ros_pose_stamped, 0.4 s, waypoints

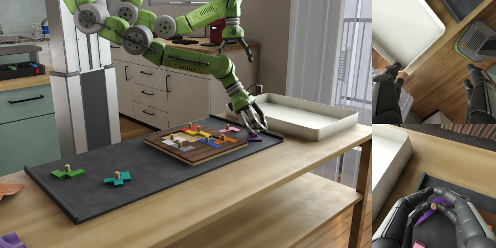R 684 76 44, 57 6 -82, 12 -99 0, 0, tips 18 -7 146, 18 6 146, -18 12 147, -18 -13 147. L 400 409 216, 9 -7 -99, -85 -52 -4, 126, tips 18 74 147, 18 -74 147, -18 -74 147, -18 74 147. Base. Camera 1186 -1064 484, -55 77 -32, 82 58 -2
right_pose: {position: {x: 0.6841, y: 0.0756, z: 0.0436}, orientation: {x: -0.952, y: -0.055, z: -0.302, w: 0.016}}
right_gripper: {position: 0.0000}
right_thumb: {thumb_x: 0.0184, thumb_y: -0.0070, thumb_z: 0.1459}
right_index: {index_x: 0.0184, index_y: 0.0056, index_z: 0.1461}
right_middle: {middle_x: -0.0184, middle_y: 0.0123, middle_z: 0.1467}
right_ring: {ring_x: -0.0184, ring_y: -0.0126, ring_z: 0.1467}
left_pose: {position: {x: 0.4004, y: 0.4085, z: 0.2156}, orientation: {x: 0.870, y: -0.489, z: 0.060, w: 0.009}}
left_gripper: {position: 0.1261}
left_thumb: {thumb_x: 0.0184, thumb_y: 0.0740, thumb_z: 0.1466}
left_index: {index_x: 0.0184, index_y: -0.0741, index_z: 0.1465}
left_middle: {middle_x: -0.0184, middle_y: -0.0741, middle_z: 0.1465}
left_ring: {ring_x: -0.0184, ring_y: 0.0741, ring_z: 0.1465}
base: {forward: 0.0000, left: 0.0000, turn_left: 0.000}

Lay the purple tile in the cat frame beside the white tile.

right_pose: {position: {x: 0.6836, y: 0.0758, z: 0.0758}, orientation: {x: -0.952, y: -0.053, z: -0.302, w: 0.016}}
right_thumb: {thumb_x: 0.0184, thumb_y: -0.0041, thumb_z: 0.1448}
right_index: {index_x: 0.0184, index_y: 0.0014, index_z: 0.1443}
right_middle: {middle_x: -0.0184, middle_y: 0.0055, middle_z: 0.1443}
right_ring: {ring_x: -0.0184, ring_y: -0.0057, ring_z: 0.1445}
left_pose: {position: {x: 0.4005, y: 0.4085, z: 0.2156}, orientation: {x: 0.870, y: -0.489, z: 0.059, w: 0.009}}
base: {forward: 0.0000, left: -0.0001, turn_left: 0.000}
